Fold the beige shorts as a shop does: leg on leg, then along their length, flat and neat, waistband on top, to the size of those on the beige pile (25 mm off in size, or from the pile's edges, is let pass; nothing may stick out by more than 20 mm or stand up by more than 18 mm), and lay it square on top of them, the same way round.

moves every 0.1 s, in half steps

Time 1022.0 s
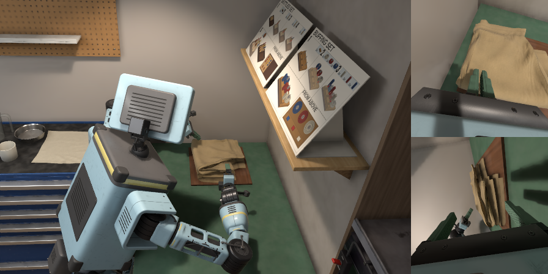C534 R537785587500524597502597476110e537771456 L501784664564574521523508403006e390741661

hold
L500500500
hold
hold
L499502501498500507500
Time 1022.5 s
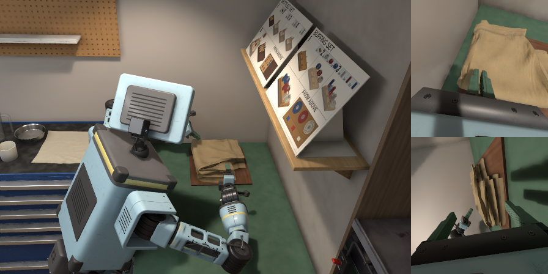C534 R537785587500524597502597476110e537771456 L500785665564574521522508403006e389742660

L494506503496500517500e517490504
L491508502495500524500
L489510502493502528500
L487514501491502532500
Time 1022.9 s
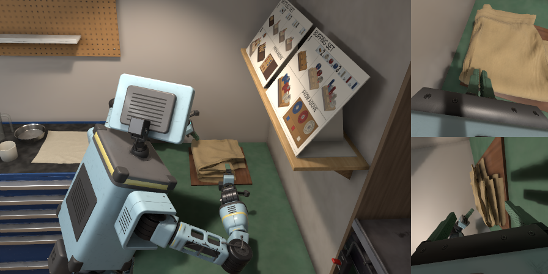C534 R537785587500524597502597476110e537771456 L498786665549585516520507402006e394740661

L486516502491502535500
L487520501491502535500
L487522501490502533500
L490522501493500528500
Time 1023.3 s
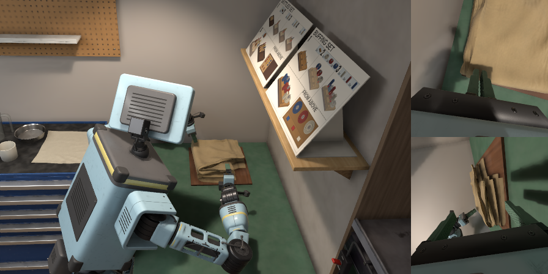C534 R537785587500524597502597476110e537771456 L495791665527596508517504401006e403739662

L493522501495500521500
L496524501496500514500
L499524501498500507500
L500520500500500503500
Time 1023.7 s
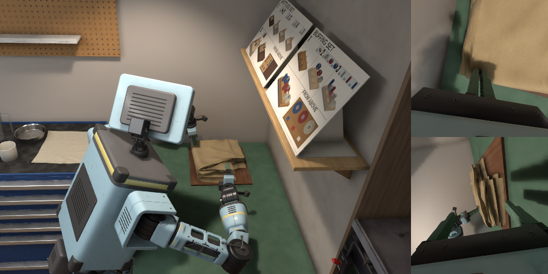C534 R537785587500524597502597476110e537771456 L495796665518598506516503401006e408740662

L499518499500500503500
L500514500
L500512500
hold
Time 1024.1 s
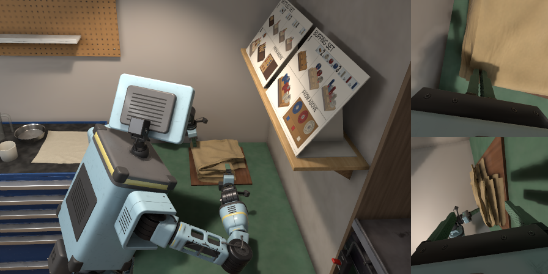C534 R537785587500524597502597476110e537771456 L495798665517598506516503401006e409741661

hold
hold
L501504501
L501506501
L500508500
